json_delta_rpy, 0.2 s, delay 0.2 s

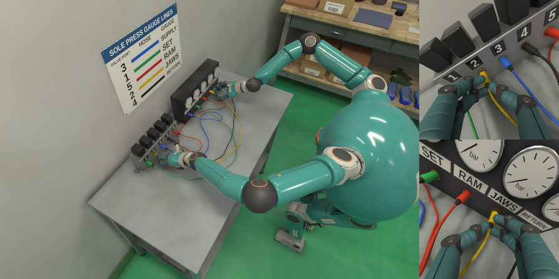R 739 -32 45, 83 13 -55, 42 -79 45, 1, tips 0 -8 144, 12 15 147, -12 7 145. L 696 452 45, 84 2 -55, -27 -85 -45, 1, tips 0 8 145, 12 -14 146, -12 -7 146. Base. Camera 182 844 945, 35 -51 -78, -82 -57 1

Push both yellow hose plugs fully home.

{"right": {"position": {"x": 9.2, "y": 0.4, "z": 0.7}, "grip": 0.00}, "left": {"position": {"x": 9.4, "y": 1.3, "z": 0.8}, "grip": 0.00}, "base": {"forward": -0.5, "left": 0.0, "turn_left": 0.0}}
